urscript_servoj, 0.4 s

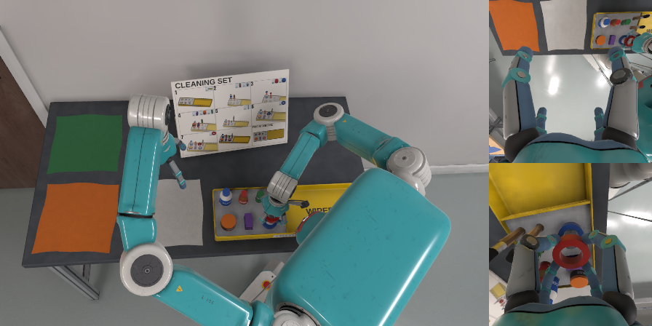R joints 59 29 -76 122 63 -94 21, 278 -73 907, 0 0 -100, 16 99 0, 47, tips 0 -29 123, 30 0 123, 0 32 123, -30 0 123. L joints 106 45 -61 70 -75 115 -36, 491 174 1301, 0 0 -100, 0 -100 0, 126, tips 0 73 123, 73 0 123, 0 -73 123, -73 0 123. Torso joints 522. Base. Camera 87 436 2167, 27 -41 -87, -75 -66 8
servoj([1.0374, 0.5092, -1.3233, 2.1326, 1.1059, -1.6446, 0.3594]) # right
rq_move(160) # right
set_thumb([0.000, -0.029, 0.123]) # right
set_index([0.030, 0.000, 0.123]) # right
set_middle([0.000, 0.032, 0.123]) # right
set_ring([-0.030, 0.000, 0.123]) # right
servoj([1.8502, 0.7878, -1.0712, 1.2285, -1.3052, 2.0057, -0.6321]) # left
rq_move(0) # left
set_thumb([0.000, 0.073, 0.123]) # left
set_index([0.073, 0.000, 0.123]) # left
set_middle([0.000, -0.073, 0.123]) # left
set_ring([-0.073, 0.000, 0.123]) # left
set_torso([0.522])
set_base([0.000, 0.000, 0.0000])

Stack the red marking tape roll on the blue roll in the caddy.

servoj([1.0191, 0.5040, -1.3452, 2.1104, 1.0755, -1.6229, 0.3452]) # right
rq_move(190) # right
set_thumb([0.000, -0.012, 0.116]) # right
set_index([0.006, 0.000, 0.113]) # right
set_middle([0.000, 0.008, 0.113]) # right
set_ring([-0.007, 0.000, 0.114]) # right
